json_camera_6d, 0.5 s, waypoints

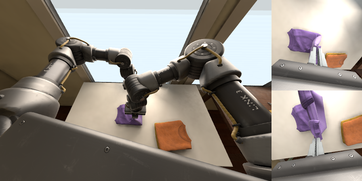R -7 154 573, -5 54 84, 100 6 3, 2. L -9 19 671, 17 62 77, 98 -8 -16, 7. Base. Head 14 54. Camera 783, 0 -58 -81
{"right": {"position": [-0.007, 0.154, 0.573], "rotation": [0.032, -0.842, 0.539, 0.998, 0.055, 0.026], "gripper": 0.002}, "left": {"position": [-0.009, 0.019, 0.671], "rotation": [0.036, -0.781, 0.623, 0.985, -0.079, -0.156], "gripper": 0.007}, "base": [0.000, 0.000, 0.000], "head": [0.249, 0.950]}

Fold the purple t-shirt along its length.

{"right": {"position": [-0.007, 0.154, 0.573], "rotation": [0.033, -0.842, 0.539, 0.998, 0.057, 0.029], "gripper": 0.004}, "left": {"position": [-0.009, 0.019, 0.671], "rotation": [0.037, -0.781, 0.624, 0.985, -0.077, -0.155], "gripper": 0.006}, "base": [0.000, 0.000, 0.000], "head": [0.250, 0.950]}
